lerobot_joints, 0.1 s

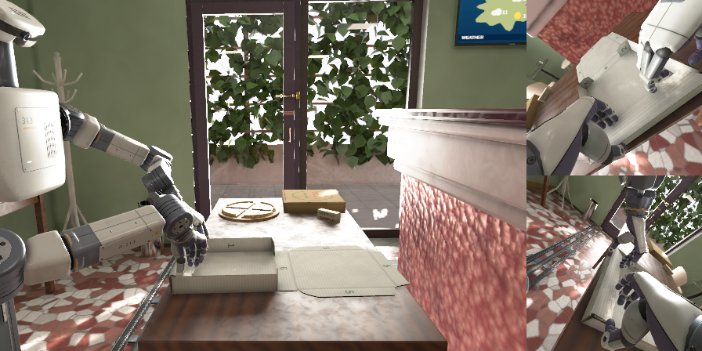R joints 43 33 -56 93 82 -63 -47, 501 -49 876, 1 11 -99, 5 99 11, 48, tips 16 16 107, 17 96 121, 5 62 111, -12 59 109, -24 58 99. L joints 54 40 -81 117 28 -81 77, 478 107 875, -8 0 -100, -100 1 8, 41, tips 15 -19 124, 21 -75 125, 4 -74 125, -13 -76 122, -28 -78 109. Torso joints 750. Base. Camera 718 -921 1282, -1 98 -18, 100 1 -1
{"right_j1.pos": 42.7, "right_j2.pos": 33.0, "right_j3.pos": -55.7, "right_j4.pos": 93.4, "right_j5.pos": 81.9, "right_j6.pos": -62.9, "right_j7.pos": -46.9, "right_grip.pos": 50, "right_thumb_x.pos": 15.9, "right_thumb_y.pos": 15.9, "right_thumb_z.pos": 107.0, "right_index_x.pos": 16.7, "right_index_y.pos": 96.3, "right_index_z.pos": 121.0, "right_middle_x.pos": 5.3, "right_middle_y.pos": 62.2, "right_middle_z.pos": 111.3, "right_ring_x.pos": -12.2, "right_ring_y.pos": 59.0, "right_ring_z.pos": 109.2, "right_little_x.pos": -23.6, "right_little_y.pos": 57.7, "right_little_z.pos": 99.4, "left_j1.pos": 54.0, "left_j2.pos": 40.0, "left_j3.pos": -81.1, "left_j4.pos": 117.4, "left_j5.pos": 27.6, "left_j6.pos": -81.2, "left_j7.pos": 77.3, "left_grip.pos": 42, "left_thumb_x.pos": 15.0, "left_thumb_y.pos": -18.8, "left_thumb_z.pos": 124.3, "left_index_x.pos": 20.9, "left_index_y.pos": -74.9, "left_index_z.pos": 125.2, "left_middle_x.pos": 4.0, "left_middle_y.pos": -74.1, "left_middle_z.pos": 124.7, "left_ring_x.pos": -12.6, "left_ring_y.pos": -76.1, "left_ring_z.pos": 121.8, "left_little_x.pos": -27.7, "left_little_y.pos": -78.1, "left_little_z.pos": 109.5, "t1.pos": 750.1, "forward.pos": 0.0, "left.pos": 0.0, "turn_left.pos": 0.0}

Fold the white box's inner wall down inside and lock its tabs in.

{"right_j1.pos": 41.7, "right_j2.pos": 33.5, "right_j3.pos": -55.5, "right_j4.pos": 97.5, "right_j5.pos": 75.6, "right_j6.pos": -59.6, "right_j7.pos": -36.0, "right_grip.pos": 30, "right_thumb_x.pos": 15.9, "right_thumb_y.pos": 18.6, "right_thumb_z.pos": 106.4, "right_index_x.pos": 15.6, "right_index_y.pos": 78.4, "right_index_z.pos": 113.7, "right_middle_x.pos": 5.8, "right_middle_y.pos": 43.6, "right_middle_z.pos": 74.2, "right_ring_x.pos": -10.1, "right_ring_y.pos": 40.7, "right_ring_z.pos": 65.8, "right_little_x.pos": -21.3, "right_little_y.pos": 39.1, "right_little_z.pos": 59.8, "left_j1.pos": 53.3, "left_j2.pos": 39.5, "left_j3.pos": -81.2, "left_j4.pos": 115.4, "left_j5.pos": 29.3, "left_j6.pos": -80.2, "left_j7.pos": 76.3, "left_grip.pos": 44, "left_thumb_x.pos": 15.1, "left_thumb_y.pos": -19.1, "left_thumb_z.pos": 124.6, "left_index_x.pos": 20.9, "left_index_y.pos": -74.5, "left_index_z.pos": 125.6, "left_middle_x.pos": 3.9, "left_middle_y.pos": -74.6, "left_middle_z.pos": 125.3, "left_ring_x.pos": -12.6, "left_ring_y.pos": -76.7, "left_ring_z.pos": 121.7, "left_little_x.pos": -27.7, "left_little_y.pos": -78.0, "left_little_z.pos": 109.5, "t1.pos": 749.9, "forward.pos": 0.0, "left.pos": 0.0, "turn_left.pos": 0.0}
